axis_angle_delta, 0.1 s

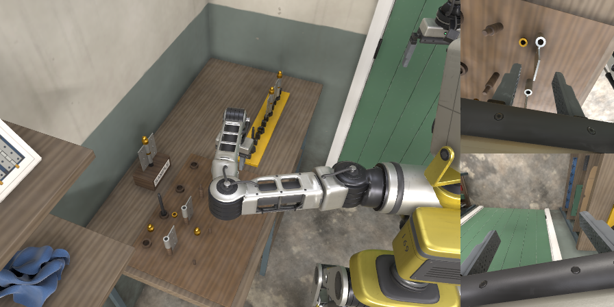R 403 -4 478, 0 0 -100, 0 100 0, 110. L 261 520 137, 0 0 -100, -27 -96 0, 44. Base. Camera -503 453 1082, 65 7 -76, 11 -99 0

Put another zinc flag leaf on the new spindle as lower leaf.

right position: 0.1 0.0 0.0
left position: -0.2 0.1 -0.6; rotation: -0.12 0.99 0.09 0.2
